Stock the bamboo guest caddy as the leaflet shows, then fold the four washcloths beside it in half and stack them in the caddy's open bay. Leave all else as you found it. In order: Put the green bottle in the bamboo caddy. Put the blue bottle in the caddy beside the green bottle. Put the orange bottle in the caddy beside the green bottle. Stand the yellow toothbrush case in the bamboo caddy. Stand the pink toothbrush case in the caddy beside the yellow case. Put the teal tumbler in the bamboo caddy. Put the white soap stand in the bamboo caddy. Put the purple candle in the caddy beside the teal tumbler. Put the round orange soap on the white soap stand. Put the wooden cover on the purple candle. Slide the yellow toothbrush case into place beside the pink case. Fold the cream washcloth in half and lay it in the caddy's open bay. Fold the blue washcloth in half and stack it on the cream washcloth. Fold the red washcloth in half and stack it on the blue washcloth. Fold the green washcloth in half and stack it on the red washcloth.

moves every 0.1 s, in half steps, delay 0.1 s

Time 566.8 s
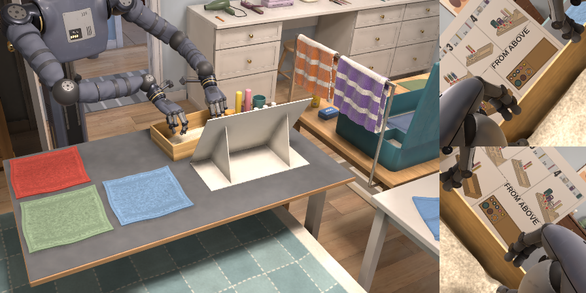C532 R468725641518595474576470443032t515523624i524570626m507571625r490540566l478539559e371681625 L503726665518595474475530592032t515477624i524430625m506430625r490460566l479461560e460684774

R473452495521500515500e491478469 L473450497521500515500
R470456489521500515500 L468456491521500515500
R461464476516498511500 L458464481516498511500
R453474465512496508500 L450472472512496510500
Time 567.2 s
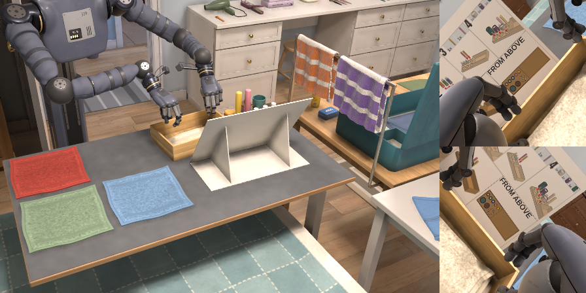C532 R461715640508599489579487440032t515523624i524570626m507571625r490540566l478539559e369676618 L496716664508599488472514595032t515477624i524430625m506430625r490460566l479461560e464680770

R448478456509494507500 L445476463512496508500
R447480454509494507500 L444480461509496507500
R452484460509496507500e455484461 L449484464509496505500
R462486466507496507500 L456486469507496505500
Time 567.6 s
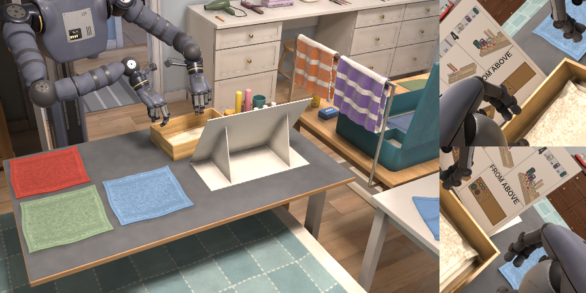C532 R449711631503600496582495442032t515523624i524570626m507571625r490540566l478539559e358675609 L484711657503600496468505595032t515477624i524430625m506430625r490460566l479461560e465681761

R471490475505496505500 L468490477505496505500
R480494481 L479492485505498503500
R490496490502500502500 L489496494
L496498499
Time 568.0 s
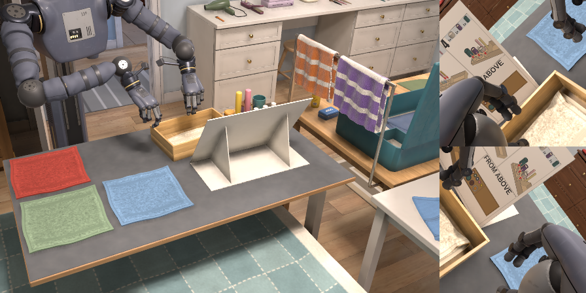C532 R443709625501600500583499444032t515523624i524570626m507571625r490540566l478539559e351672603 L477709652500600500466500594032t515477624i524430625m506430625r490460566l479461560e465682753

hold
R500500502
L500502500
R494502499 L493508497
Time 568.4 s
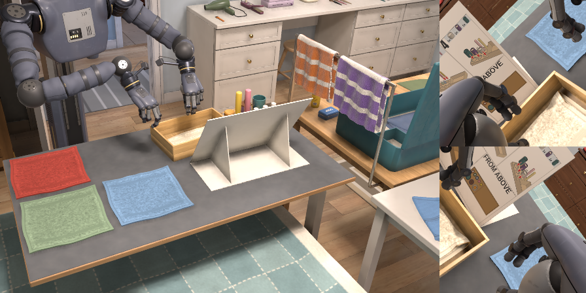C532 R443709625500600500583500444032t515523624i524570626m507571625r490540566l478539559e351672603 L477709652500600500466500594032t515477624i524430625m506430625r490460566l479461560e465682752

R488506500 L487516496
R482508499500502500500 L481526493
R477510498500504500500 L474536492
R473512497500504500500 L470542493
